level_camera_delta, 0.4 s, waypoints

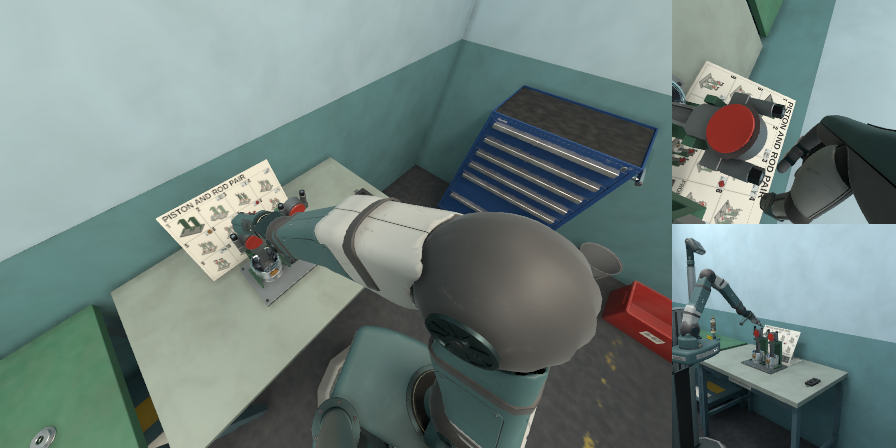R -226 512 384, -7 60 80, -100 0 -8, 16, tips 15 25 124, 15 69 126, 7 43 74. Base. Head 26 55. Camera 841, 0 82 57, 100 0 0

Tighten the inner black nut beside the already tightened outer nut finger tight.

R499508501496501499501t500500500i500500500m500500500 B500500500
